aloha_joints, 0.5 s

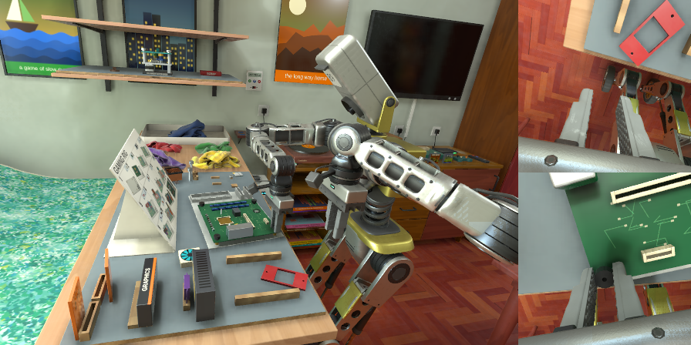R joints 86 10 -93 107 -95 88 -91, 333 33 51, 0 0 -100, 13 -99 0, 18. L joints 112 80 -85 132 -69 107 -122, 288 299 207, 0 0 -100, 6 -100 0, 26. Torso joints 403. Base. Camera 614 821 558, -24 -90 -36, -97 23 8
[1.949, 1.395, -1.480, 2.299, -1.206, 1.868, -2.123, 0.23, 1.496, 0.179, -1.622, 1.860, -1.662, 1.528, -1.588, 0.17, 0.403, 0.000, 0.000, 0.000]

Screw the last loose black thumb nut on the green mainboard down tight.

[1.949, 1.394, -1.480, 2.299, -1.206, 1.868, -2.122, 0.23, 1.459, 0.179, -1.587, 1.856, -1.688, 1.568, -0.388, 0.00, 0.403, 0.000, 0.000, 0.000]
